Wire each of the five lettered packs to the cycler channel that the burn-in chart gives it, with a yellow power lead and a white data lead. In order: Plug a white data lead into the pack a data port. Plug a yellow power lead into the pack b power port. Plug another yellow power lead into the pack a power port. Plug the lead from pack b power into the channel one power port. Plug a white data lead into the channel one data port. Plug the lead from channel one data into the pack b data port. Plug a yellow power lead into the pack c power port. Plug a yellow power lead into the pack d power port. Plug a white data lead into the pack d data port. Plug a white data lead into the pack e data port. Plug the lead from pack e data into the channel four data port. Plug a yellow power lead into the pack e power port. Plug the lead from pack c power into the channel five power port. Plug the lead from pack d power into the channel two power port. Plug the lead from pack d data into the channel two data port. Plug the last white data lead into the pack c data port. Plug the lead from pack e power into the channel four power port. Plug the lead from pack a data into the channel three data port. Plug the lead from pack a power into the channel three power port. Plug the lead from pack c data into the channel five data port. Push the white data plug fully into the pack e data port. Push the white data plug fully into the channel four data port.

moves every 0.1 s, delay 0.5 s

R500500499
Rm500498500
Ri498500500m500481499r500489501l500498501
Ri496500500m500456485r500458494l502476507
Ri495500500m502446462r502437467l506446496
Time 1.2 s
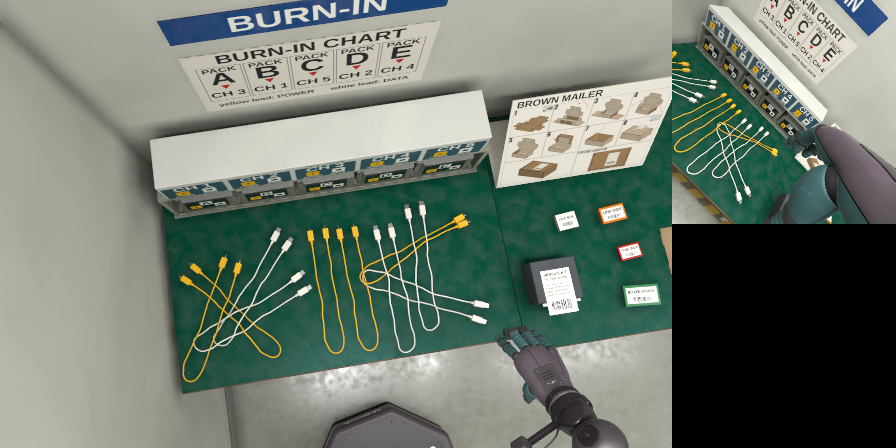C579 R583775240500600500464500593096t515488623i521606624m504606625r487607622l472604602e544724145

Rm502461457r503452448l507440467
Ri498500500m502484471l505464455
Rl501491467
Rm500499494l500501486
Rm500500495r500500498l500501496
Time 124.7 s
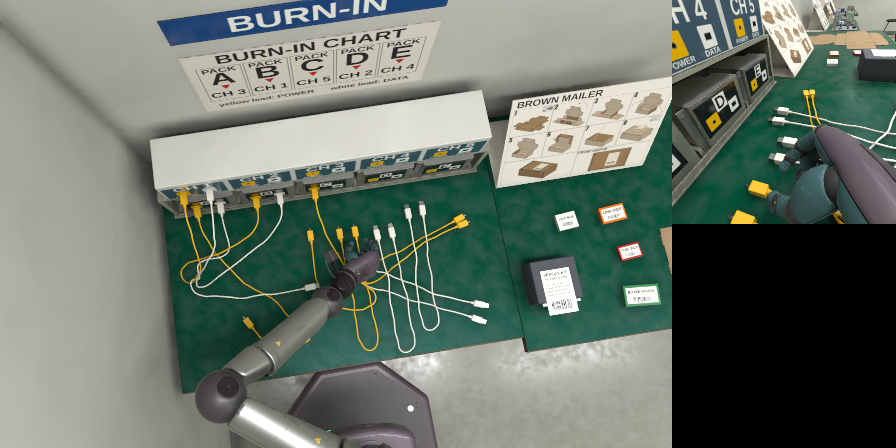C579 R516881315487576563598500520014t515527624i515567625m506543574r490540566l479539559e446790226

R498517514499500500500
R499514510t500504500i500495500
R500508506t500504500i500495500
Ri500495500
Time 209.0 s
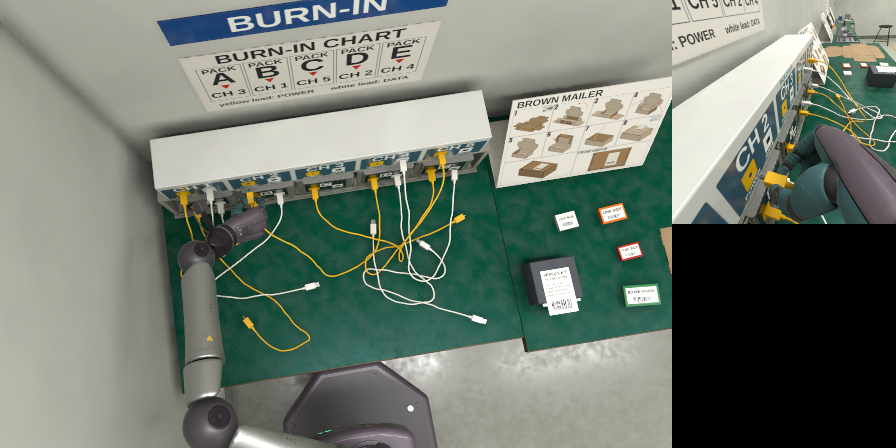C579 R449843335490577563599500516003t516534624i516559625m507545563r490543556l478542551e444775215

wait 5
R500499503499500500500
R499500506
R499500507499499500500
R500500506
R500499506500500501500
R500499506500502501500
R499499506500503502500
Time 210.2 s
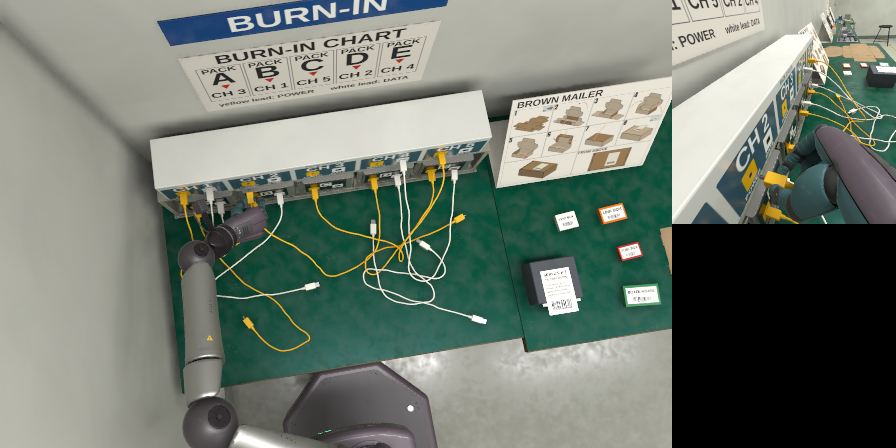C579 R448843336490577563599500516003t516534624i516559625m507545563r490543556l478542551e445775216

R499498505499503503500
R499498504
R500498503500501502500
hold
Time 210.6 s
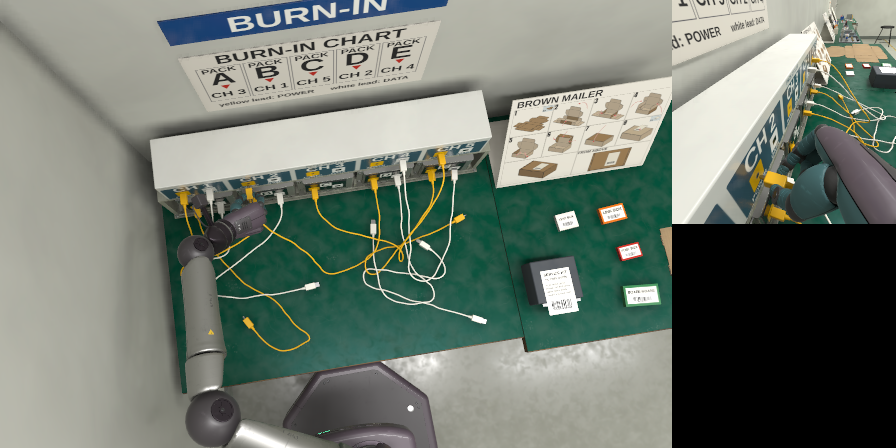C579 R448844338489577562599500516003t516534624i516559625m507545563r490543556l478542551e446776219

hold
hold
hold
hold
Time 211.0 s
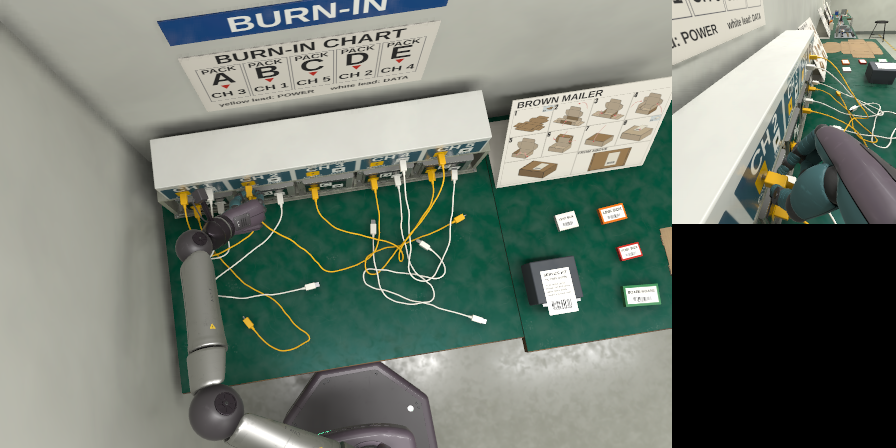C579 R448844340490578562599503513003t515534624i516560625m507545563r490543556l478542551e447776221

hold
Rt505524490i505476489
Rt505529487i506471486
R499499504500502502500t505530486i506470485
R498499506500504503500
R498499508500505504500t506529487
R498499509500504504500
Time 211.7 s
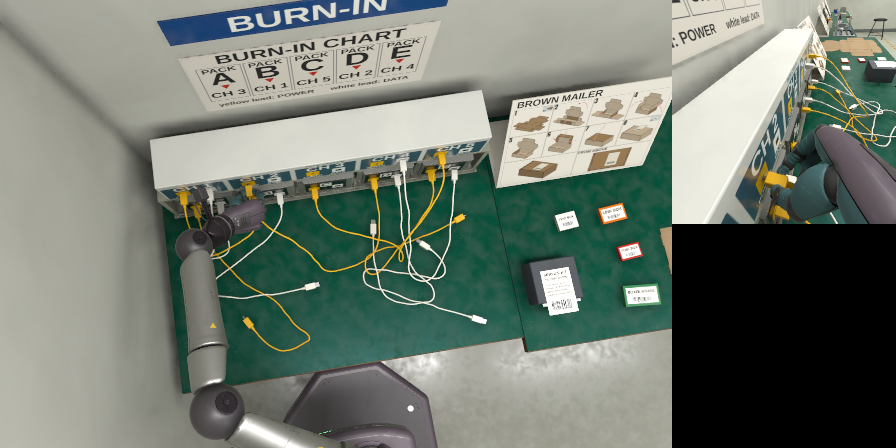C579 R448844340490578562599503512003t515534624i516560625m507545563r490543556l478542551e447776221

R497499509500503504500
R497499509500502503500
hold
Rt506528487i506469484
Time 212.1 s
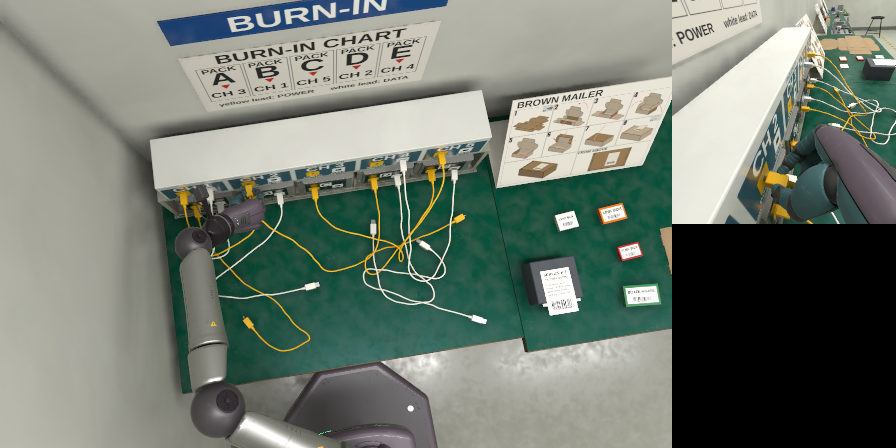C579 R447843340490578562599505509002t513536623i516560625m507545563r490543556l478542551e448777223

hold
hold
hold
R500500502t506521492i504475490
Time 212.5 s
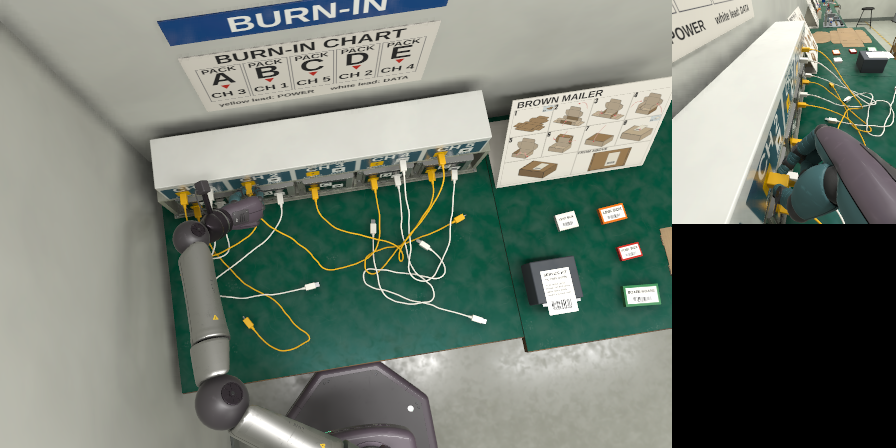C579 R447843342490578562599509504001t511536623i516560625m507545563r490543556l478542551e449778226

R501499499500500500500t502507498i501491498
Rt500499500i499501500
R501498498t499497500i497502499
R503493490t501495500i499504499
R506486480t504492501i499505499m500498503r500498503l501498502
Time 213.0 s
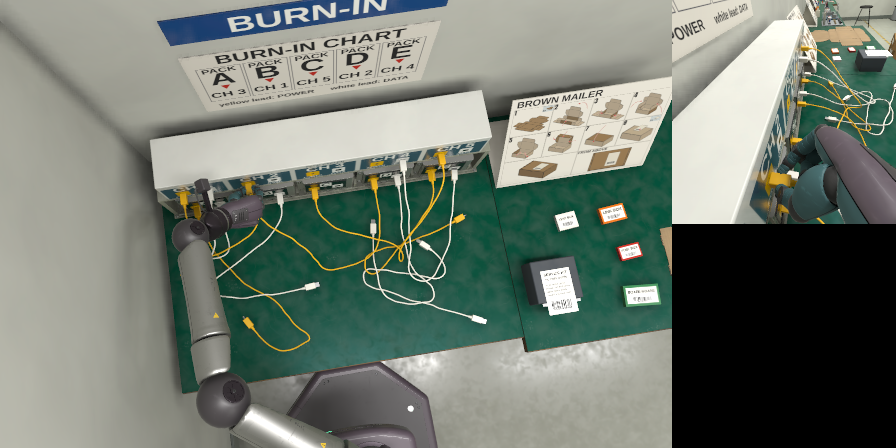C579 R447843342490578562599509504001t510537622i517561626m507545563r490543556l478542551e449778226

R517482470t504493501i499503500m500497505r500499503l500499503
R530487465t503496501m500499509r500498506l500499504
R547501469t502499501m500500503r500499505l500499503
R560515476501501499500m499502504r500500504l501497504
